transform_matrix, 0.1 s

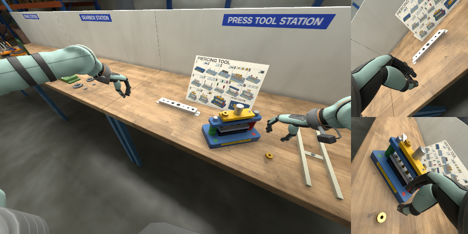R 520 -267 140, 0 1 -100, 76 65 1, 38, tips 12 14 104, 20 64 105, 5 64 105. L 542 362 223, 0 0 -100, -97 26 0, 5, tips 13 -30 105, 20 -48 105, 5 -48 105. Base. Camera 142 21 517, 70 20 -68, 24 -97 -3
right matrix: -0.653 0.757 0.001 0.520 0.757 0.653 0.010 -0.267 0.006 0.007 -1.000 0.140; gripper: 0.038; thumb: 0.012 0.014 0.104; index: 0.020 0.064 0.105; middle: 0.005 0.064 0.105
left matrix: -0.256 -0.967 0.001 0.542 -0.967 0.256 0.001 0.362 -0.001 -0.001 -1.000 0.223; gripper: 0.005; thumb: 0.013 -0.030 0.105; index: 0.020 -0.048 0.105; middle: 0.005 -0.048 0.105
base: 0.000 0.000 0.000

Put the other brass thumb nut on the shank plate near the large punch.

right matrix: -0.667 0.745 0.002 0.514 0.745 0.667 0.001 -0.289 -0.001 0.003 -1.000 0.092; gripper: 0.037
left matrix: -0.256 -0.967 0.001 0.543 -0.967 0.256 0.000 0.362 -0.001 -0.001 -1.000 0.223; index: 0.020 -0.049 0.106; middle: 0.005 -0.048 0.106
